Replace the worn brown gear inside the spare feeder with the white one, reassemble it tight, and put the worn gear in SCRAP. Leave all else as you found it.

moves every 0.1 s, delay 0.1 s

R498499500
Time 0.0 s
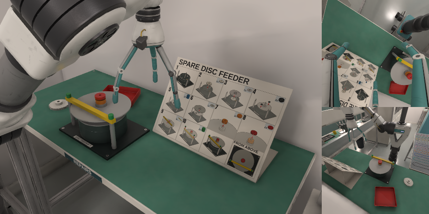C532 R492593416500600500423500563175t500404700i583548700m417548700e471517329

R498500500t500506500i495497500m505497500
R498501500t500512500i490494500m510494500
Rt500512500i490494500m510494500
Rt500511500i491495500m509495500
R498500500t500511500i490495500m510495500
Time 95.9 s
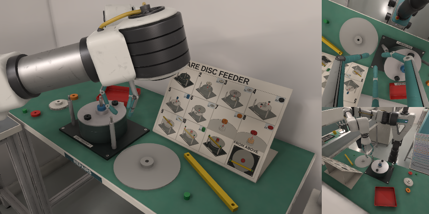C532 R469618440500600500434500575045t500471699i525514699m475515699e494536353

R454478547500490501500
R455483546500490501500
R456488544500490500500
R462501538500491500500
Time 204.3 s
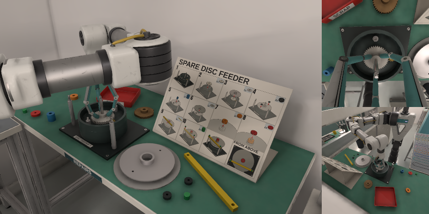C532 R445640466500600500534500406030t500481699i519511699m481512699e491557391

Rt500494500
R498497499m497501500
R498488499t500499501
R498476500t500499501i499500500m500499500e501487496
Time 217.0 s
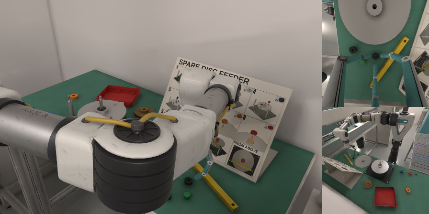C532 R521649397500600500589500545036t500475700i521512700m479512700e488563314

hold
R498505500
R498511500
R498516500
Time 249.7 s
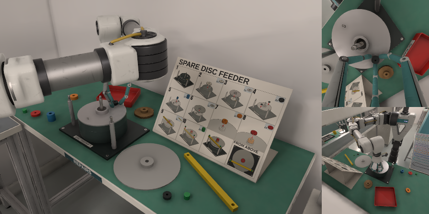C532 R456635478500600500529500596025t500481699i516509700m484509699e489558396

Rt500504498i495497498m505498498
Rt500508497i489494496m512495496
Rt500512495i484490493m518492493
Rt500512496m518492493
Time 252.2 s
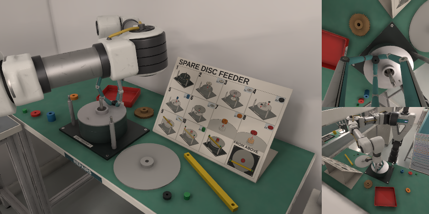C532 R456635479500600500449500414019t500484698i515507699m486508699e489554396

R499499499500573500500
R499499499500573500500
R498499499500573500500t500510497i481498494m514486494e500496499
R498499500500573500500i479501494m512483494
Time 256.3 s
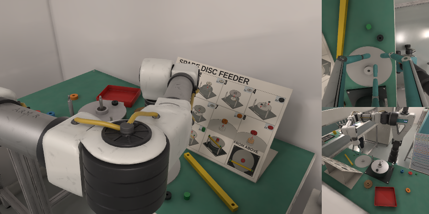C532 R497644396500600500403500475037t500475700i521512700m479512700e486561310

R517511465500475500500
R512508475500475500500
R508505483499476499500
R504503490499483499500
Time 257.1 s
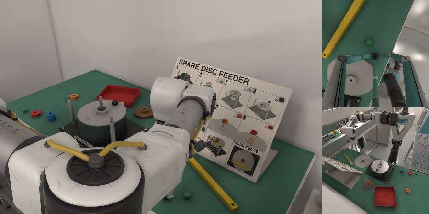C532 R504649383500600500421500438037t500475700i521512700m479512700e479562299

hold
R499504500
R499511500
R498516500
R498517500
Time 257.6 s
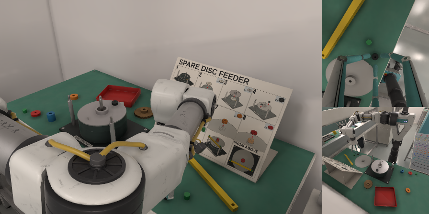C532 R504651383500600500421500438037t500475700i521512700m479512700e479562299

R498514500
R499511500t500503500i497498500m503498500
R499507500t500505500i495497500m505497500
R499505500t500505500
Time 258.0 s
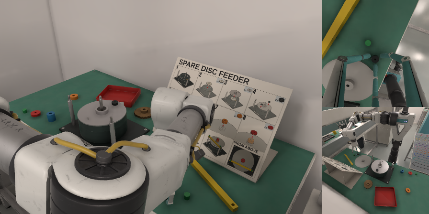C532 R504656383500600500421500438033t500477700i520511700m480512700e480563300

Rt500505500i495497500m505497500
Rt500505500i496498500m504498500
Rt500504499i494497498m505497498
Rt500509496i488493495m512493495
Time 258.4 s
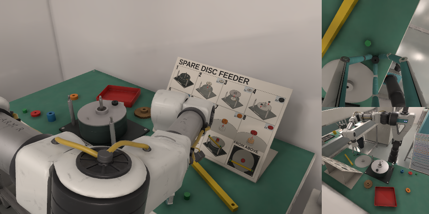C532 R504657383500600500421500438023t500482700i516509700m484509700e480563300

Rt500514494i481489492m519489492
Rt500514495
R498496500500489500500i482489493
R498492500500471500500m517489493
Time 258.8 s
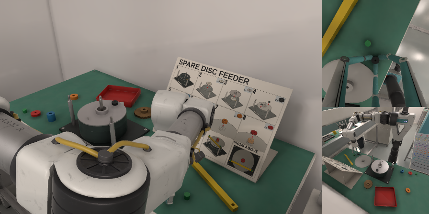C532 R504657383500600500422500438019t500484698i513509699m487509699e480563300

R496486502500454500500
R492479506500445500500
R484473515500442500500
R473470525500441500500
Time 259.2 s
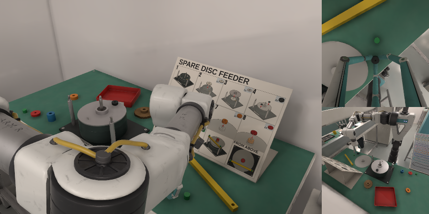C532 R503653384500600500461500408019t500484698i513509699m486508699e480563300

R464468534500440500500
R459467540500440500500
R457467542500440500500i483488493m517489493
R456467542500441500500
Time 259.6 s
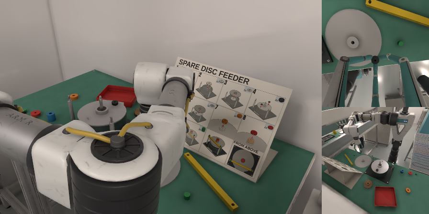C532 R492642395500600500529500404019t500484698i513509699m486508699e484562306

R455467542500441501500
R455467542500441501500
R456467542500441501500
R455466542500441500500
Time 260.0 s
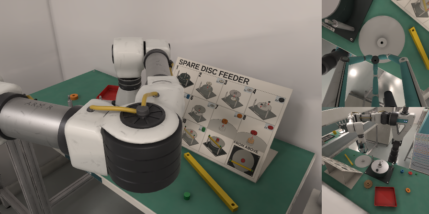C532 R478632410500600500583500445019t500484698i513508699m486508699e491560321

R455467542500441500500
R455468543500440500500
R454473544500440501500
R453482545500440501500
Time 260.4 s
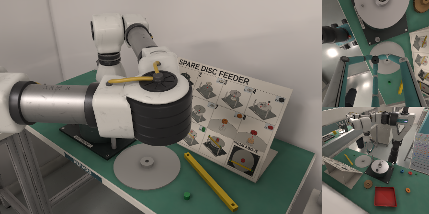C532 R463621424500600500599500511019t500484698i513508699m486508699e497558341

R451493546500441501500
R451504546500441500500
R453511544501441500500
R456516541501441500500
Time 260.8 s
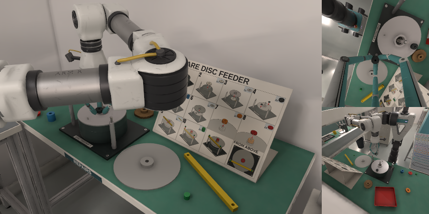C532 R448619440500600499570501571019t500484698i513508699m486508699e497557365

R462519534501441501500i484487493m517488493e488470544
R471522526500440501500e489469532
R482521517501448500500
R489520508501461500500
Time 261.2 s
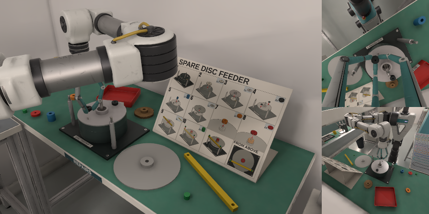C532 R436626451500600499509501600019t500484698i514508699m487508699e493552383

R495515504501476500500
R498509501
hold
hold
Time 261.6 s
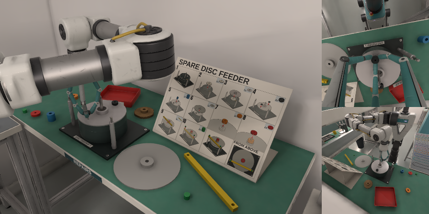C532 R435631453500600500481500598019t500483698i514507699m487508699e492553386

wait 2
R498501500
R498503500t500513496i483488493m516487493
R498507500
R498509500
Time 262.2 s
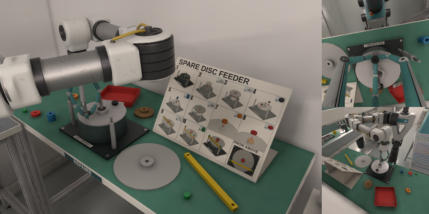C532 R435632453500600500481500598019t500483698i514507699m487508699e492553386

hold
R499503500
hold
hold
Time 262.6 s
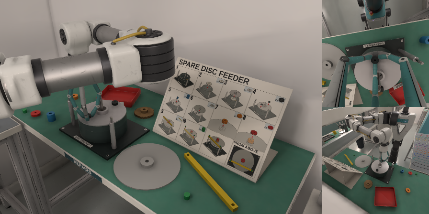C532 R435634453500600500481500598019t500483699i513507699m486507699e492554387

R499500499500523500500
R499500499500546500500
R498500499500564500500e501498497
R498500499500570500500
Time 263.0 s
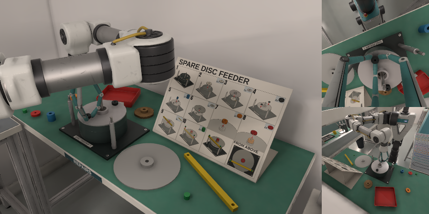C532 R435634453500600500511500599019t500483698i514507699m486508699e493555387

R498499499500572500500
R498499499500572500500
R498499499500572500500e501498497
R497500499500572500500
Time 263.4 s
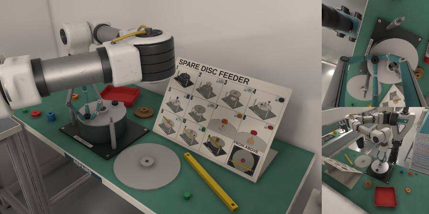C532 R435634453500600500580500560019t500483698i514507699m486508699e492554386

R497499500500572500500
R497499500500572500500
R497499500500573500500e501496497
R497499500500573500500
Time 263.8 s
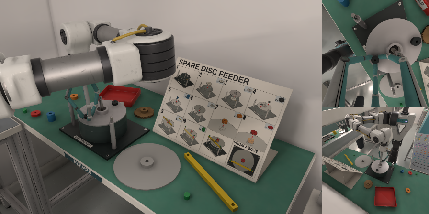C532 R435634453500600500598500481019t500483698i514507699m486508699e492553386

R497499500500573500500
R497499501500572500500
R498499501500572500500e501497497
R498499501500572500500
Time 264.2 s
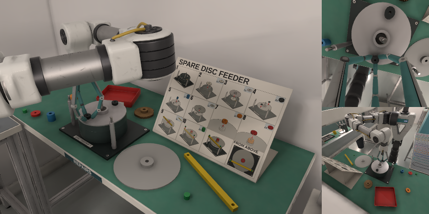C532 R435635453500600500551500414019t500483698i514507699m487508699e492552386

R498499501500572499500
R498499501500573499500m515486493
R498499501500573499500
R499499501500573500500e500495498
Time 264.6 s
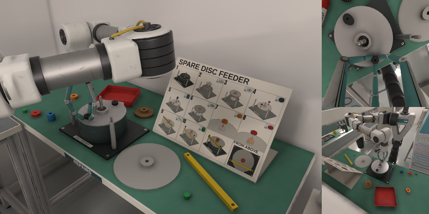C532 R435635453500600500471500404019t500483699i514507699m486507699e492551387

R499499501500572500500
R499499501500572500500
R499499500500572499500
R499499500500573499500
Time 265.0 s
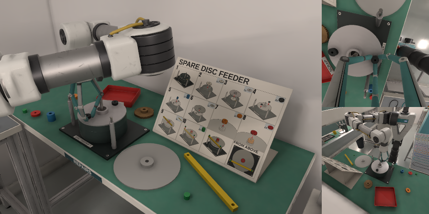C532 R435635453500600500415500448019t500483699i514507699m486507699e492550387

R499499500500573499500e500496497
R500499500500571500500t500510497i488491495m512490495
R500499500500561500500t500503499i496497498m504497498
R500499499500548500500t500499500i501500500m499500500
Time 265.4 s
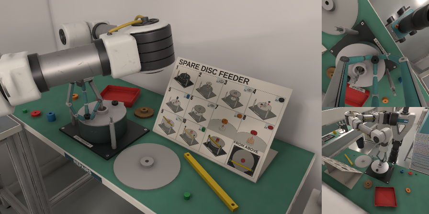C532 R435635453500600500407500537020t500483699i514507699m486507699e492549387

R499499499500530500500t500499500i501501500m499500500
Rt500498500i501501500m498500500
Rt500497500i501501500m498500500
Rt500496500i503502500m496500500
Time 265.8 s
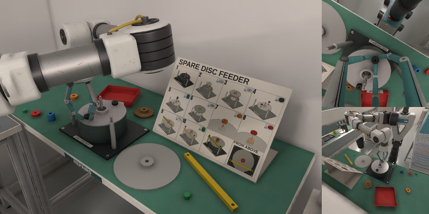C532 R435635453500600500425500566025t500481699i516509699m484510699e492548387

Rt500498500
Rt500499500i503502500m497501500
R499499500500487500500t500501500i501501500m500501500
R499499500500465500500t500500501e501499497
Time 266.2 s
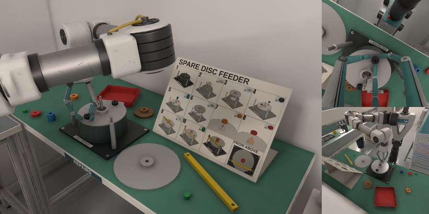C532 R435635453500600500425500566032t500478699i519511699m480510699e492548387

R499499500500445500500
R498499500500433500500
R498498500500429500500
R498499500500428500500e501503498
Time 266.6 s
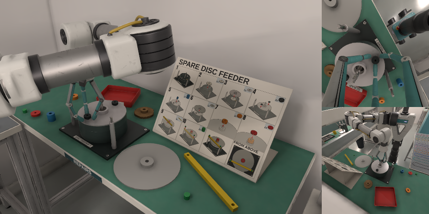C532 R435635453500600500401500511031t500478700i519511699m481511699e492549387

R498499500501428500500
R498499500501428500500
R498499500500427500500
R499499500500427499500
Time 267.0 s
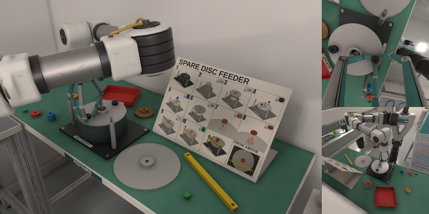C532 R435634453500600500425500434031t500478700i519511699m481511699e492550386

R499499500500427499500e502504497
R499499500501428500500
R498499499500428500500e502503496
R499499499500428500500
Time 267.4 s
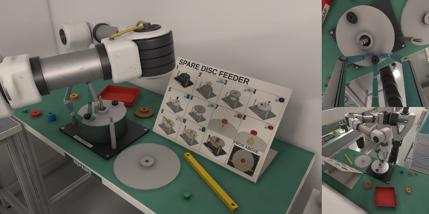C532 R435634453500600500499500400031t500478700i519511699m481511699e492551387

R498499500500427500500e502502496
R498499500500427500500
R499499500500427500500
R499499500500427500500
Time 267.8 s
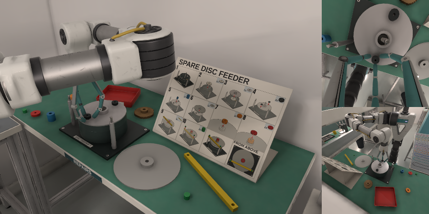C532 R435634453500600500573500432031t500478700i519511699m481511699e492552386

R499499500500428500500e502502496
R499499500500428500500
R498499500500428500500
R498499500500427500500
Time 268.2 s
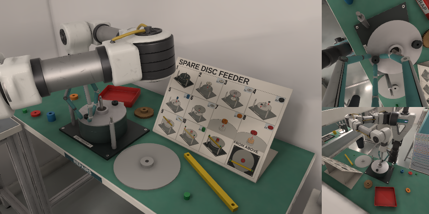C532 R435635453500600500600500509031t500478700i519511699m481511699e492553386

R499499500500427500500e502502496
R499499499500427500500
R499499500500427500500
R498499500500427500500
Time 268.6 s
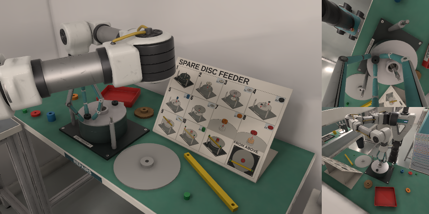C532 R435634453500600500560500580031t500478700i519511699m481511699e493554386

R498499500500434500500t500505500i497498501m504498501e500502499
R498499500500445500500
R498499500500461500500t500505500i496498500m504498500
R498499500500478500500
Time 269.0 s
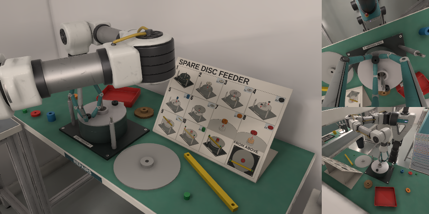C532 R435634453500600500491500600024t500482700i516509700m483509700e493555386

R499499500t500506498i493496497m508496497
Rt500509496i489493495m513494495
Rt500510496i487492495m515493494
Ri488492496m514493495
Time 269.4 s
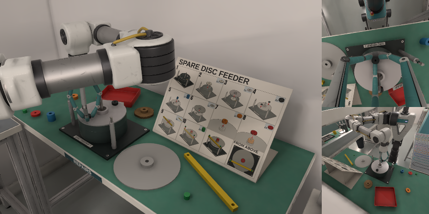C532 R435635453500600500478500598020t500484699i514509699m485508699e493555386

R498498500500504500500
R498498500500523500500
R498499500500546500500
R498499500500562499500e500497499
R498499500500570499500
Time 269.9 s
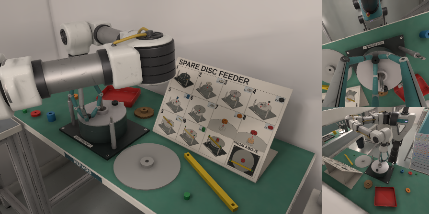C532 R435635453499600500500500600020t500484699i515508699m485509699e493555386

R498498500500572500500
R498499500500573500500t500511497i485493495m514491495e501498497
R498499500500572500500t500512496i483492494m516489494
R498499500500572500500t500514496i481491493m517488493
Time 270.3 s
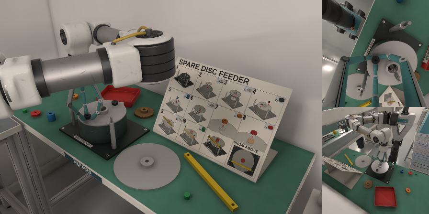C532 R435635453500600500573500569020t500484699i515508699m486509699e493554386

R499499500500573500500e501496496
R499498500500573500500t500512496i483492493m516491494
R499498500500573500500t500513496i481490493m518490493
R499499500500573499500
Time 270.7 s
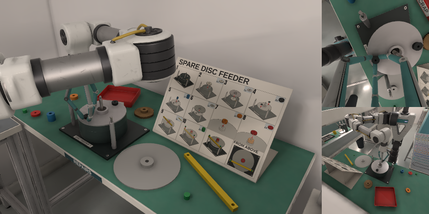C532 R435635453499600500600501492020t500485699i515508699m485507699e492553386

R499499500500573499500t500512496i483492493m516491494
R499499500500573500500t500513495i481491492m518490493e500497498
R499499500500572500500
R499498500500572500500i481491493
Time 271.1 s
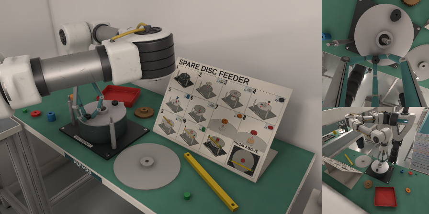C532 R435635453500600500561500421019t500485699i515508699m485507699e492552386

R499498499500573500500t500511497i484493495m515492495
R499498499500573500500t500512496i482491493m517491493e500496498
R499499499500573500500t500513496i481491493m518490493
R499499499500573500500
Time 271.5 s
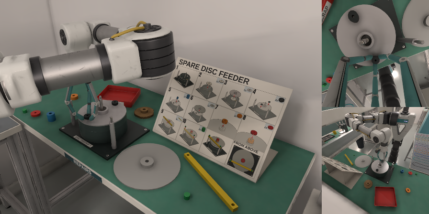C532 R435635453500600500482500402020t500485698i514508699m485508699e492551386

R498498499499573500500
R498498499499573500500e500496500
R498499499499572500500
R498499499500572499500
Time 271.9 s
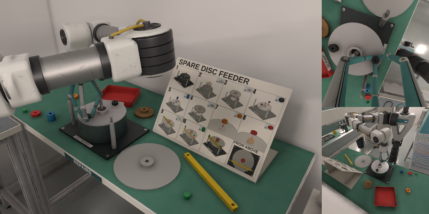C532 R435635453500600500420500439020t500485699i514508699m485507699e492550386

R498499499500572499500
R498498499500571500500t500510497i486493495m514493495e500497498
R498498500500561500500t500503499i495497499m505498499
R498499500500548500500t500499500i501500500m499500500
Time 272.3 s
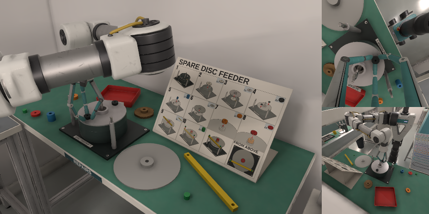C532 R435635453500600500404500528020t500485699i514508699m485507699e492549387

R498499500500530500500t500499500i501501500m499500500
Rt500498500i501501500m498500500
Rt500498500i502502500m498501500
Rt500495500i504503500m496502500
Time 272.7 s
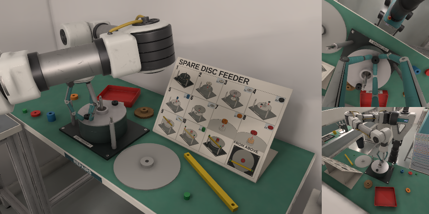C532 R435635453500600500424500565024t500482699i516509699m483508700e492548387

Rm497503500
Rt500496501
R498499500500488500500t500500501i499500500m501501500
R498499500500465500500i499500500m501500500
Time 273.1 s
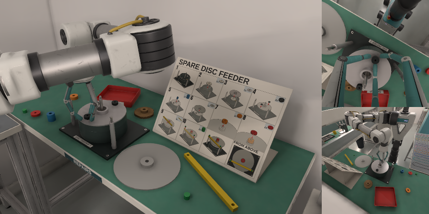C532 R435635453500600500425500566033t500477699i520512699m480511700e492548387

R498499500500445500500t500501500
R499499500500433500500
R499499499500429500500e502502496
R499499499500428500500
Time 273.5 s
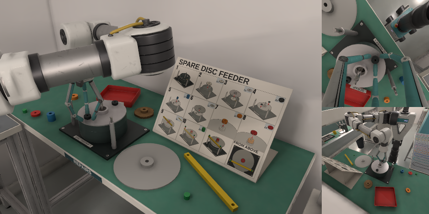C532 R435635453500600500405500531032t500478700i519512699m481511700e492550387

R498499499501428500500
R498499500501428500500
R499499500500427500500e502502496
R499499500500427499500
